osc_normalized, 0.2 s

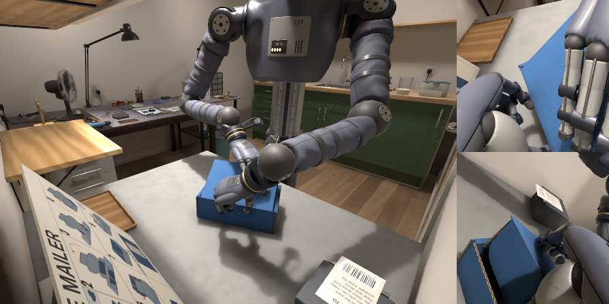R 357 -36 95, 16 15 -97, 68 70 22, 96, tips 17 -12 123, 19 109 123, 3 107 125, -12 106 122, -28 103 103. L 456 -69 71, -31 -1 -95, -3 100 0, 35, tips 15 -12 124, 15 -80 125, 6 -44 74, -9 -40 66, -21 -38 59. Base. Camera 932 78 440, -87 -30 -39, -32 95 0

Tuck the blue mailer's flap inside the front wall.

[-0.010, -0.010, 0.024, 0.061, -0.055, -0.037, -0.89, 0.023, 0.024, 0.006, -0.012, 0.027, -0.010, -0.003, -0.006, -0.004, 0.000, -0.032, 0.000, -0.001, -0.020, 0.012, 0.000, 0.000, 0.000, 0.000, 0.000, 0.000, 0.33, -0.001, -0.006, 0.002, 0.004, -0.007, -0.001, 0.000, 0.000, 0.000, 0.000, 0.000, 0.000, 0.000, 0.000, 0.000, 0.000, 0.000, 0.000]
